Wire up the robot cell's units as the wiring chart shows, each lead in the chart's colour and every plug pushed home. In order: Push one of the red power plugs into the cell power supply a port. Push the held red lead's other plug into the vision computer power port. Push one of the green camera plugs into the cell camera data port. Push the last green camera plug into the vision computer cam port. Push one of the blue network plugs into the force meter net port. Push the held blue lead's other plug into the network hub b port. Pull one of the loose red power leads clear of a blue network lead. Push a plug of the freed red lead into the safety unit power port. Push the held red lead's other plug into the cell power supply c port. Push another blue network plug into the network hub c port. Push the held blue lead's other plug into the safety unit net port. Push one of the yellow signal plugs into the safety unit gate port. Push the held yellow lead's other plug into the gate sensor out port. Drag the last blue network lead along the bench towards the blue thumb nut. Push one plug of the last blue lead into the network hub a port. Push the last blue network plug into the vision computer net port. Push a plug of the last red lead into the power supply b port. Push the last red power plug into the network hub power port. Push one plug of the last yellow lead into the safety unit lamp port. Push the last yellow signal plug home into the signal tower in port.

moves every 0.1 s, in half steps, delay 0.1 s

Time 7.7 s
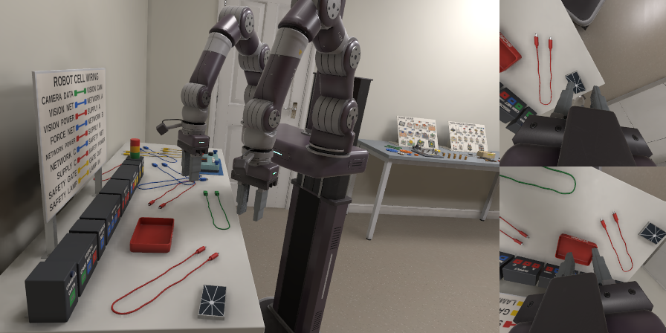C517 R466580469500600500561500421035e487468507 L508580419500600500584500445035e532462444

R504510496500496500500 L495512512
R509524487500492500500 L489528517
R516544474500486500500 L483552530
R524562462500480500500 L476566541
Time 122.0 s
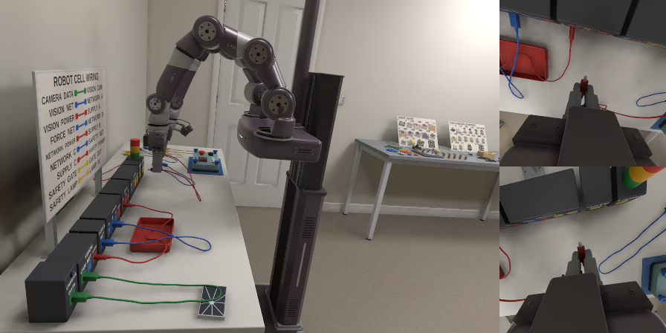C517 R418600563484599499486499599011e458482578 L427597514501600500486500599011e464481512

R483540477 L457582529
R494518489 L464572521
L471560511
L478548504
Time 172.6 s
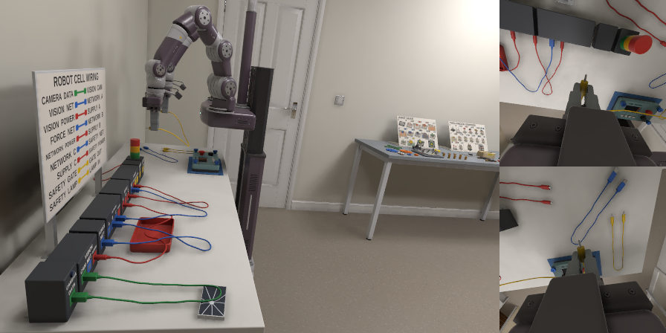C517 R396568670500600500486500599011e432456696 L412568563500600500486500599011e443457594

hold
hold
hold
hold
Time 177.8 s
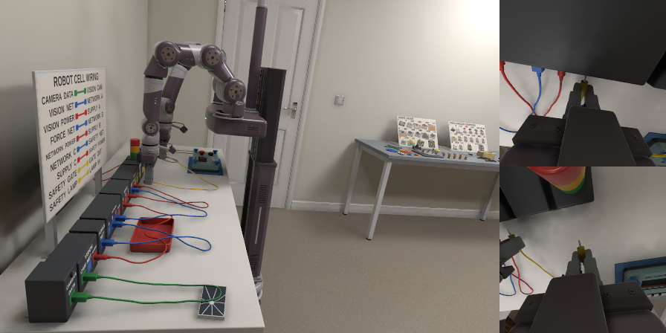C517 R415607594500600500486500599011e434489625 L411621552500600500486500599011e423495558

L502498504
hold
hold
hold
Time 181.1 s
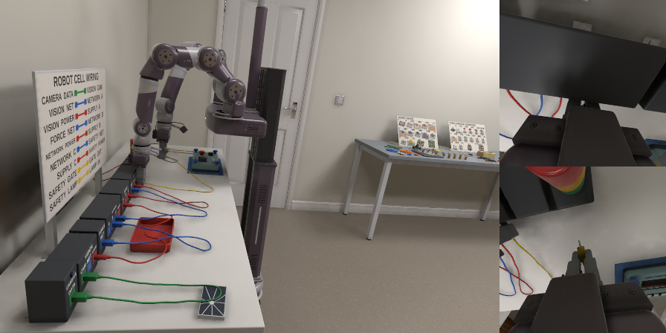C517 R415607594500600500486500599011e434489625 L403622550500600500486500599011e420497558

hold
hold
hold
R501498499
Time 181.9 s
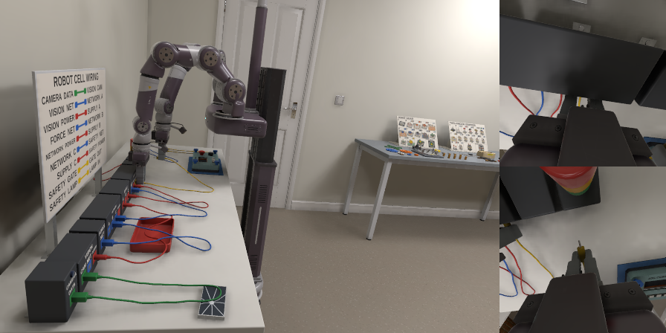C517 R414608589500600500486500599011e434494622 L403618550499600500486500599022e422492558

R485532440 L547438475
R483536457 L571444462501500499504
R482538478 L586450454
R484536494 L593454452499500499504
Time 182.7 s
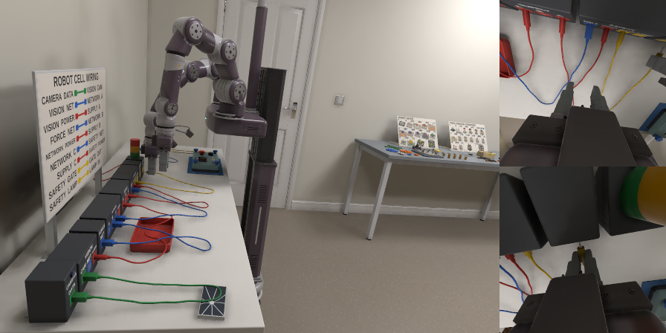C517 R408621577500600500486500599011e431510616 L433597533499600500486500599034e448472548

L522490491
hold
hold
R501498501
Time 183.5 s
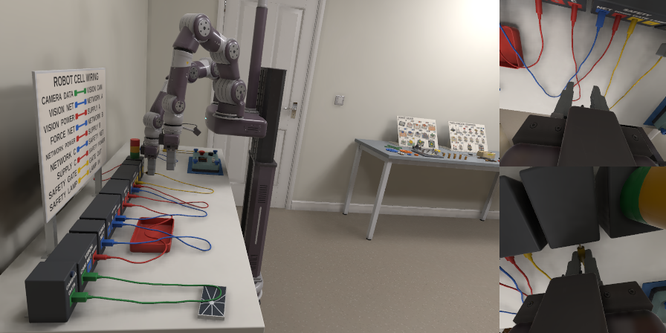C517 R407621577500600500486500599011e431511616 L437595531500600499486500599034e450471547

R494508500 L501498501
R490506499501498499500
R487502499
R489500500
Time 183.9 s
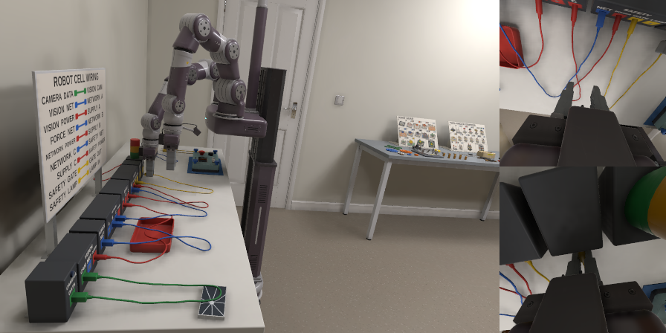C517 R405623577501600501485499599011e429514616 L437595531500600499487500599034e450471547

R489498500
R490498499
hold
R494500500
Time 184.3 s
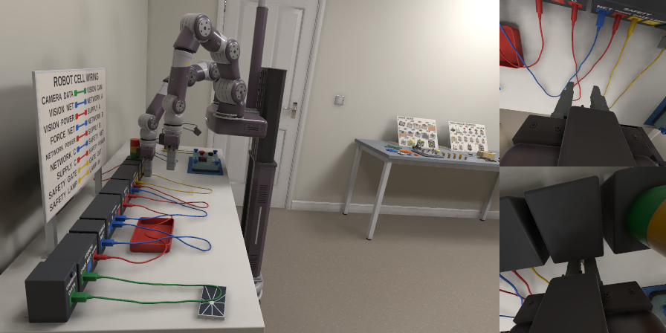C517 R404623576502600501485499599011e428515616 L437595531500600499487501599034e450471547

hold
hold
R494500500
R490500499
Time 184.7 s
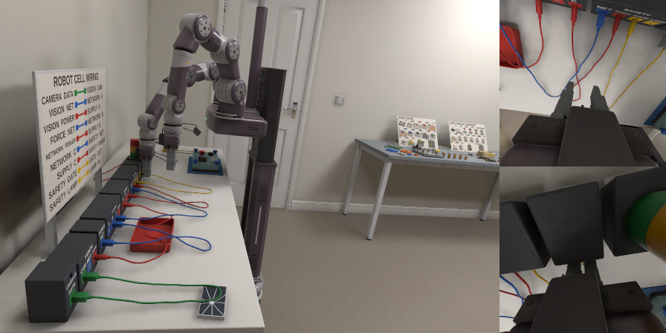C517 R403623576501600501485499599011e428515616 L437595531500600499487501599034e450471547

R484500499
R479500500
R476500497
R477500498
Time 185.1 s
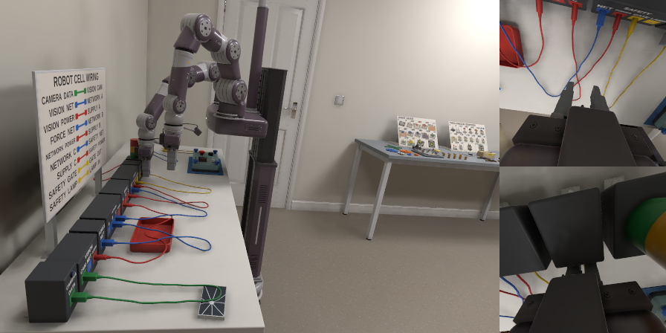C517 R401623576502600502485499599011e427517616 L437595531500600499486500599034e450471547

R484500499
R490500499
R497500500
R504500501
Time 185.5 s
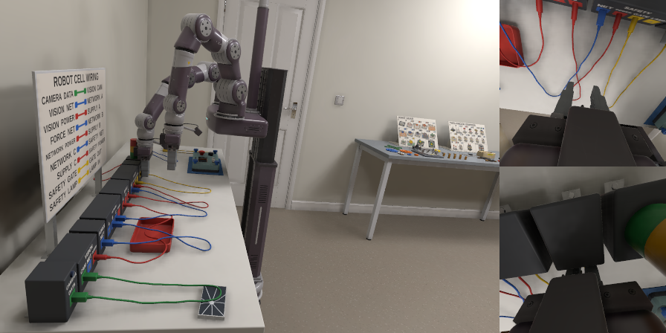C517 R401623576502600501485499599011e427516616 L437595531500600499487500599034e450471547

hold
hold
hold
R501498501
R499498501500500500511
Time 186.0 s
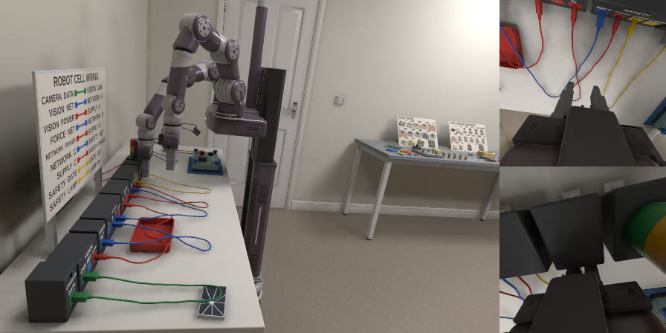C517 R401623576501600501485499599011e428516616 L437595531500600499487500599034e450471547

hold
hold
hold
R501496501
R503486503
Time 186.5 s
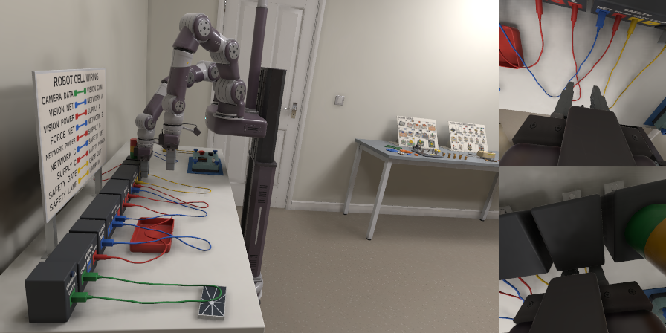C517 R401623576501600501485499599022e427516616 L437595531500600499487500599034e450471547

R503470503 L502498504500498500500
R502448504 L498496517500496500500
R502432507 L492492536500492500500
R501430525 L486488563500486500500
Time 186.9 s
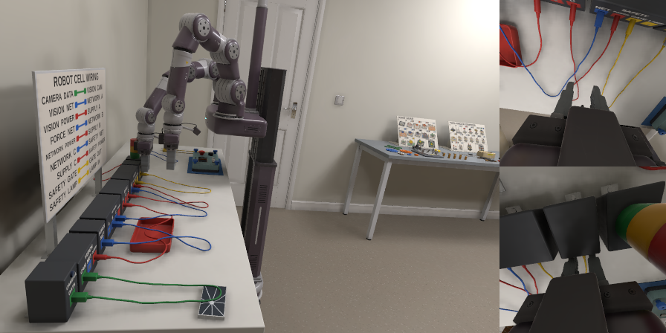C517 R401613576501600501485499599022e428507618 L436594534500600500483500599034e449470549

R501438547 L478486586500482500500
R500452576 L472484602500478500500
R500466600500500500503 L471484609500476500497
R499472613 L471484612501476501500
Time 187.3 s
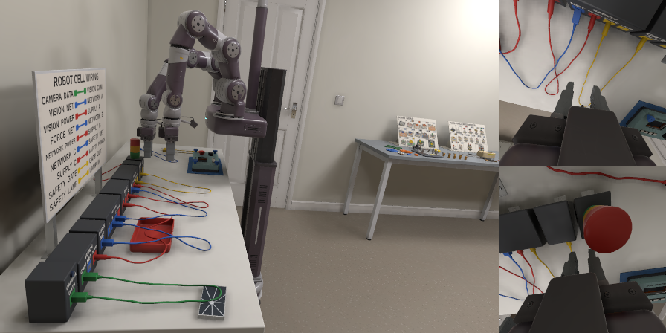C517 R401602591501600500485500599025e428491626 L430592555501600499468501595031e444466564

R499474616 L472484613501476501500
R501478617 L472484610501474501500
R501478617503502500503 L469484610501474501500
R501478617 L471486612503476500500
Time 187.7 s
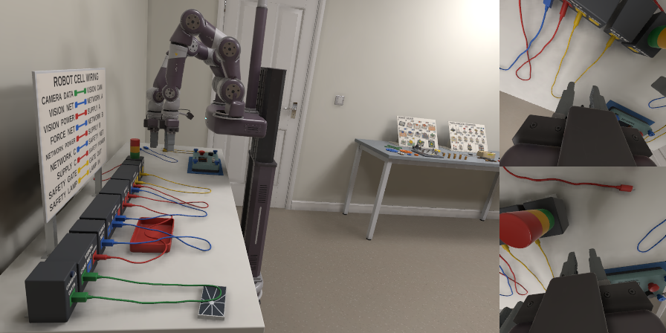C517 R400597615501600499486501599028e426480640 L423588578500600498451502587031e441464582

R501478617 L472486613503476500497
R501476617 L472484613504474501500
R499476619501500501503 L470484613503474503500
R501478620 L471484612501476501500
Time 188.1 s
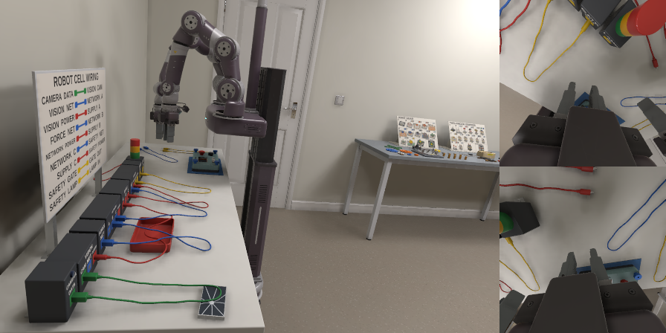C517 R400592640500600499486501599031e426472655 L416585602500600498435501576028e441463597

R501478617 L469484610503476500500
R501478617 L471484606504476501500
R501478617503500500503 L474486596504478501497
R501476617 L482490573503484500500
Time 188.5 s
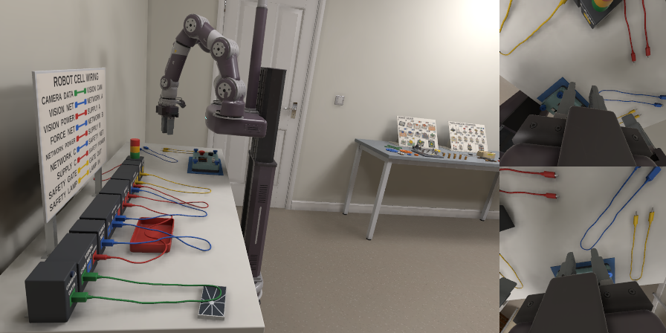C517 R399587668500600498486502599034e427466672 L410582626500600499422501563025e441465609

R502476616 L488492546503490500500
R502478610 L495496523
R503480600
R503484576
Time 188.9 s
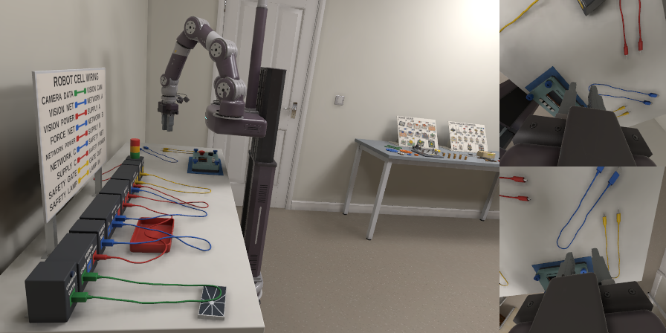C517 R399583690500600498486502599034e430463685 L408582631500600499420501560025e441466612

R504488549
R502492524504500501500
hold
L501498499
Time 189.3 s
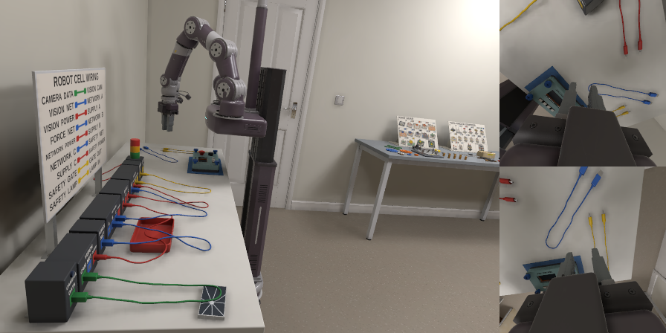C517 R399582695500600499486501599034e431462689 L408582631500600500420500560025e441466612

R501500499
hold
hold
L503498497
R501498496 L503498494
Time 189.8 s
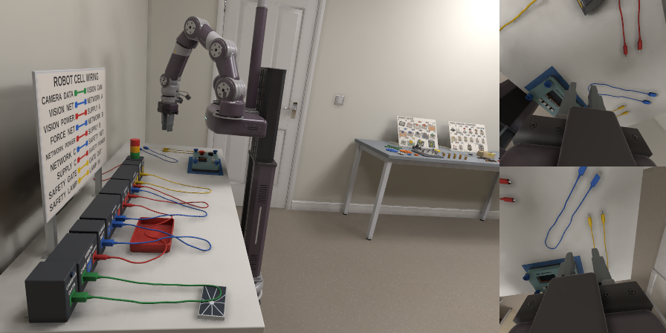C517 R399582695500600499486501599034e431463688 L408582631500600500420500560025e441466612

hold
hold
hold
B499499500
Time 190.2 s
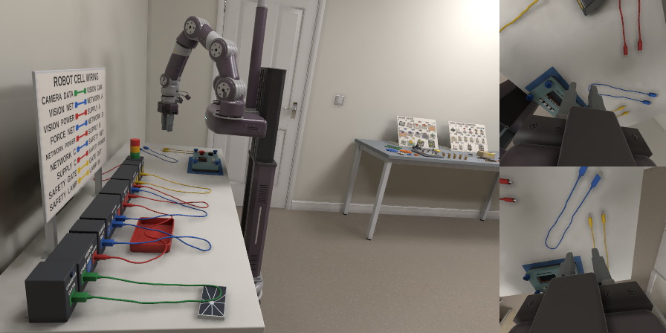C517 R399582694500600500486500599034e431463688 L408581630500600500420500560025e441466611

B494492500
B486480500
L506498505 B479469500
B475464500
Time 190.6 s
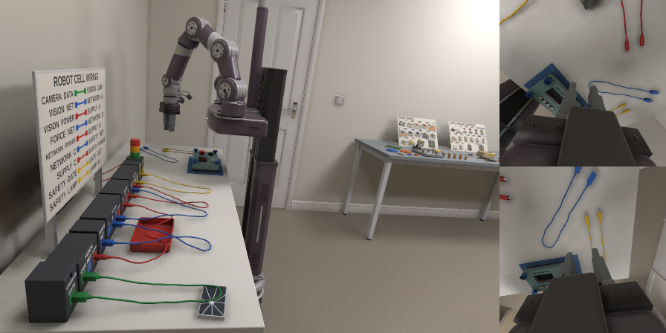C517 R403582701500600500486500599034e436462697 L412582637500600500420500560025e445466620

B477466501
R501498499 B484476501
B493490500
hold
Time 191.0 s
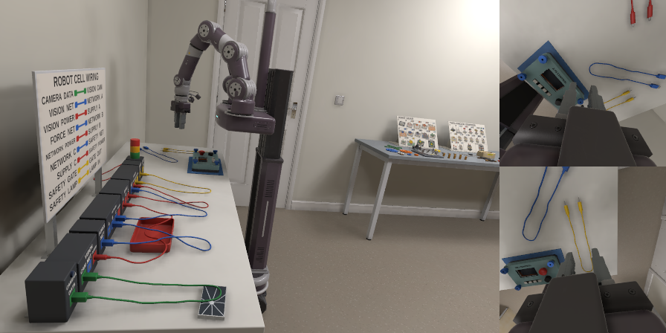C517 R410582716499600499486501599034e441462708 L419581652500600499420500560025e450466631

hold
hold
hold
hold
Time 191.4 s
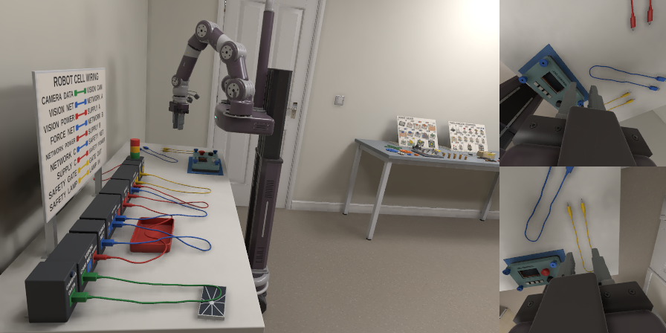C517 R409582713500600500486500599034e441462707 L418582649500600500420500560025e450466631

hold
hold
R501500493 L501502496
R502510486 L501514501
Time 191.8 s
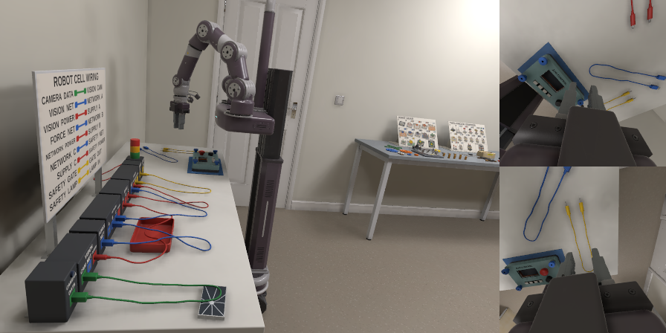C517 R409582713500600500486500599034e441463707 L418582650500600500420500560025e450466631

R505520477 L502532510
R506524473 L501560517
R504524471 L497582524
R503514481501500499500 L497596527
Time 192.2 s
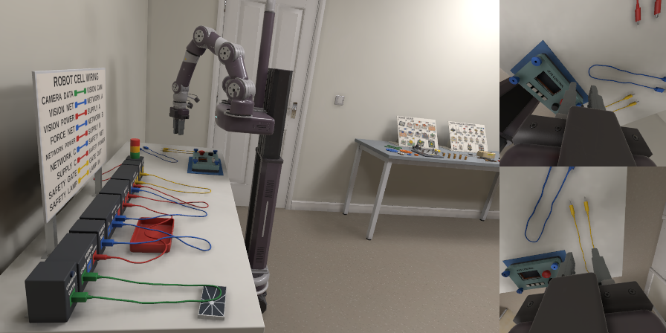C517 R410587708500600500486500599034e437466705 L417594654501600499420501560025e444475637

L497598524
R503498497 L501588517
L502572510
L502548504
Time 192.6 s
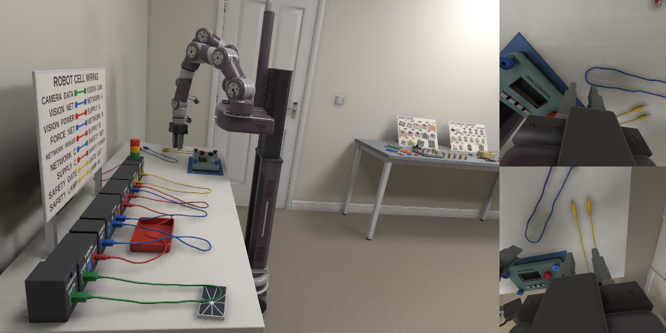C517 R410588708500600500486500599034e437466704 L417614658501600499420501560025e437491644

L501528501
L503512500
hold
L501498499
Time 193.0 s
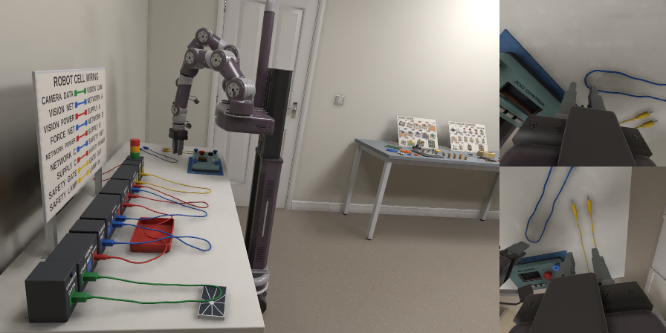C517 R410588707500600500486500599034e437466704 L417618658500600500420500560025e436495645

hold
L501500499
L499510499
L496522499
L493532502
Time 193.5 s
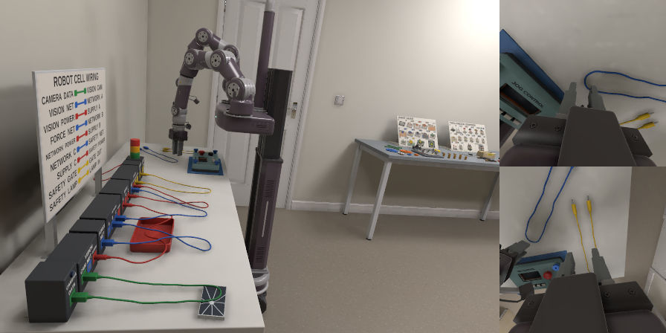C517 R410588708500600500486500599034e437466704 L416620658500600500420500560025e435497645

L494538500
L497532500
L501524499
L503516500
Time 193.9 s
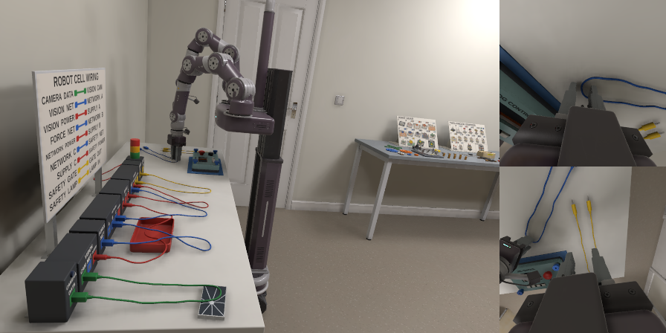C517 R410588708500600500486500599034e437466704 L415627658501600500420501560025e434504646

L501510499
hold
hold
hold
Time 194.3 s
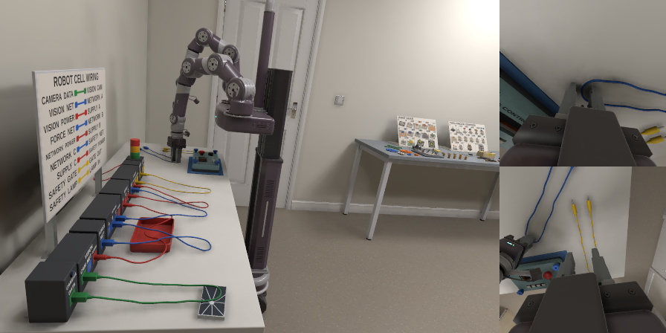C517 R410588708501600500486500599034e437466704 L415629658500600500420500560025e433506646

L501498499501498501474
hold
L503498500500500500500
hold
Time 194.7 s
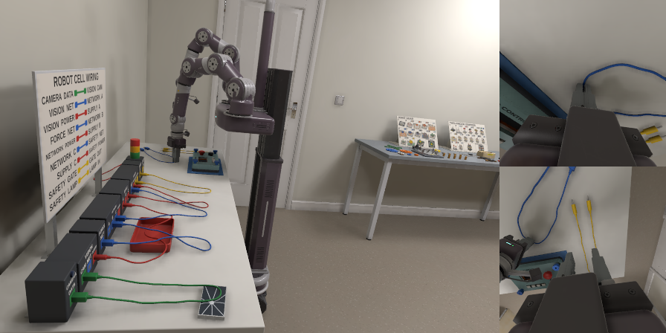C517 R410588708501600500486500599034e437466704 L415629659500600500420500560003e433506646

hold
hold
hold
hold
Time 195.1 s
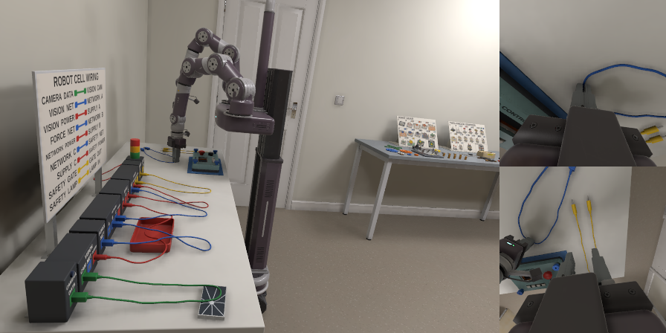C517 R410588708501600500486500599034e437466704 L415629659500600500420500560003e433506646

hold
L503496494
L504492487
L506490470
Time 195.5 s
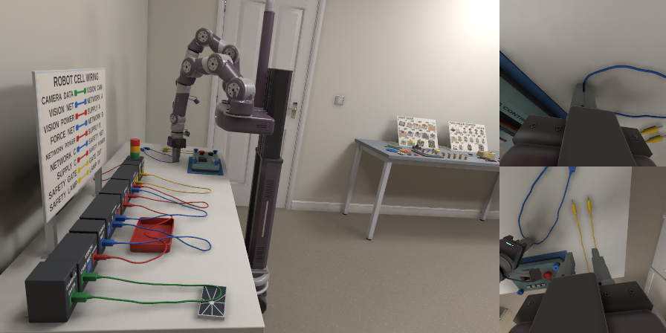C517 R410588708501600500486500599034e437466704 L415628658500600500420500560003e433505645

L508490453
L510494439
L513498430
L514500426
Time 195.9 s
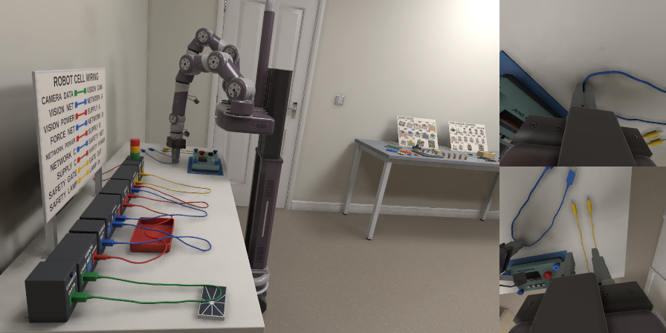C517 R410588707501600500486500599034e437466704 L417627645500600500420500560003e431502638

L512498427
Re501500499 L512500427e474494452
Re503500497 L512500427e471496449
L512500427e485498443
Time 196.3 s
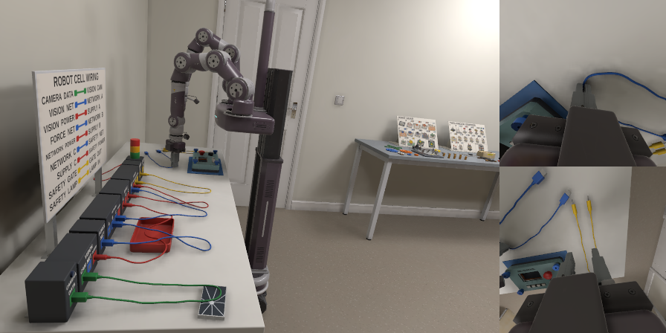C517 R410588707501600500486500599034e437466704 L419628629500600500420500560003e426501627

L510498427e497498435
Re496498502 L511498432500500500500e506500437
L511498437e503500443
L508498453e500500459
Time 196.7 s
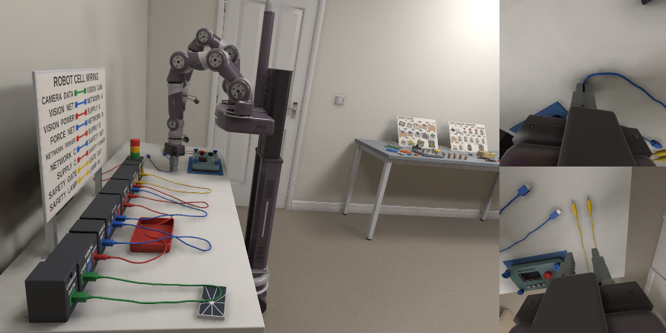C517 R410588707500600500486500599034e437466704 L421627614500600501420499560003e426501613

L504500471e502502474
L502500486e502502489
L501498496e500500497
Le500500500
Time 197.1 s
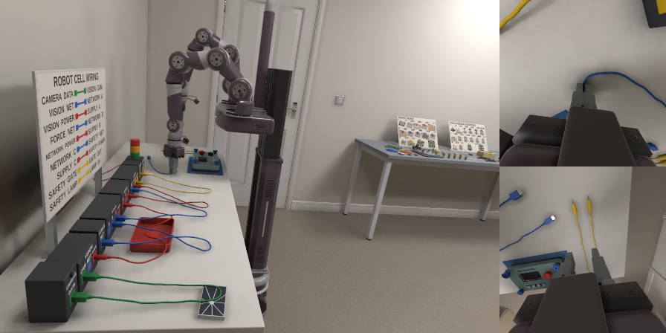C517 R410588707501600500486500599034e437466704 L422628610500600500420500560003e426501610

hold
hold
hold
hold
hold
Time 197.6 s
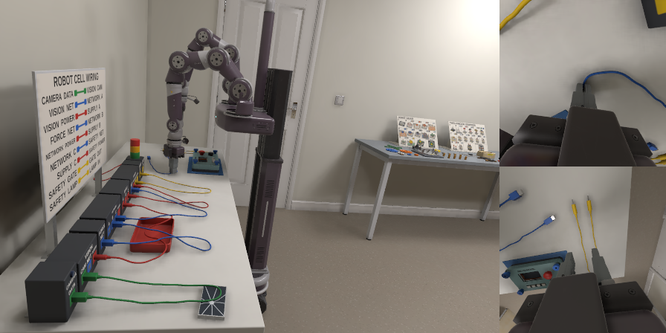C517 R410588707501600500486500599034e437466704 L422628610500600500420500560003e426501610

hold
hold
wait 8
L503498500500500500523
hold
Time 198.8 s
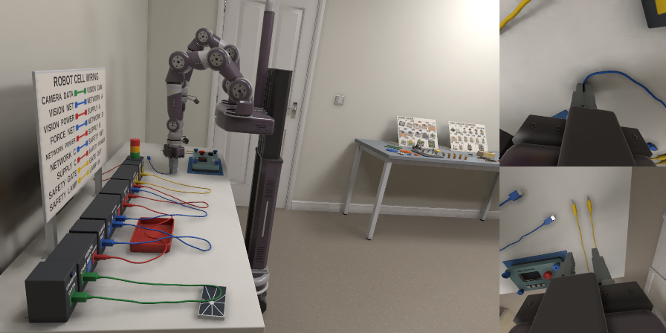C517 R410588707501600500486500599034e437466704 L422628610500600500420500560012e426501610

hold
hold
R500500497499504501500 L501496499
R498508487499516501500 L500486500
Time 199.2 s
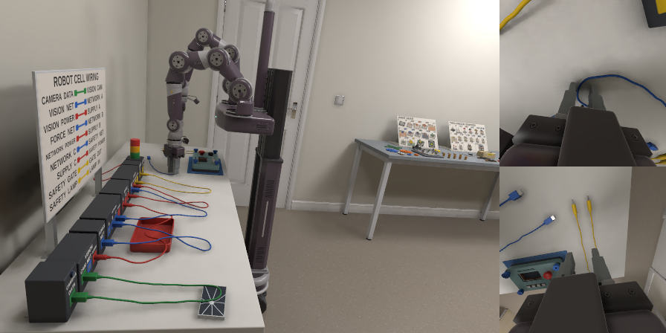C517 R409588707500600500487500599034e437466704 L422627610500600500420500560026e426501610

R495520473500532500500 L499470501500502500500
R487536452500554500500 L494452503500510500500
R482544437499570501500e479522481 L489444509500518500500e505446507
R482542440499568501500e491524481 L481454515500528500500e488458513
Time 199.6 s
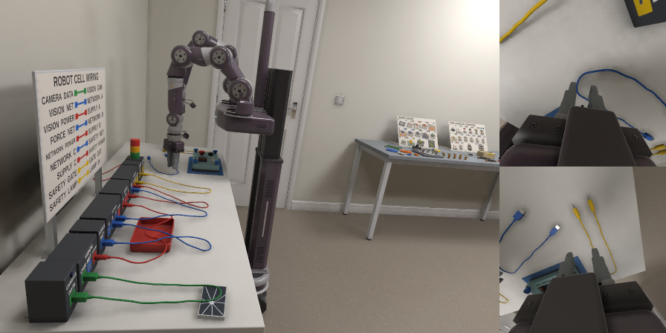C517 R407595698500600500524500597034e431472699 L420618611500600500424500565026e428492611

R485536448499558501500 L474470520500536500500
R488534454500552500500 L471478522500540500500
R491524465499540501500 L480484519501532499500
R496510483499520501500
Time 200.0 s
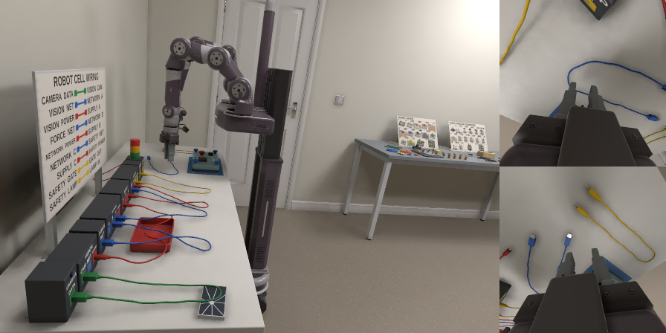C517 R404602689500600501559499581034e427479692 L414613616500600500444500583026e426487614

L501498501
Re484494499 Le482498502
L503498500500500500500
R500504494499506501500 L497498503500506500503
